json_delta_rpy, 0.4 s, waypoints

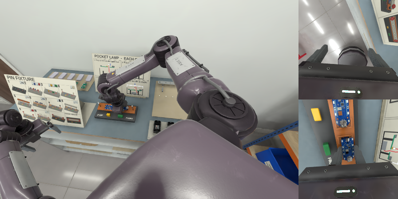R 508 -267 60, 18 -26 -95, 51 -80 32, 29. L 621 128 106, 0 0 -100, 0 -100 0, 110. Base. Head -49 52. Camera 106 -58 681, 40 -47 -79, -76 -65 0

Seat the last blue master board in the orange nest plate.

{"right": {"position": {"x": -1.7, "y": 3.4, "z": -4.0}, "rotation": {"roll": -0.1, "pitch": 0.4, "yaw": 0.1}, "grip": 0.00}, "left": {"position": {"x": 0.0, "y": -0.2, "z": 0.0}, "rotation": {"roll": 0.0, "pitch": -0.1, "yaw": 0.0}}, "base": {"forward": -0.1, "left": 0.0, "turn_left": 0.0}}
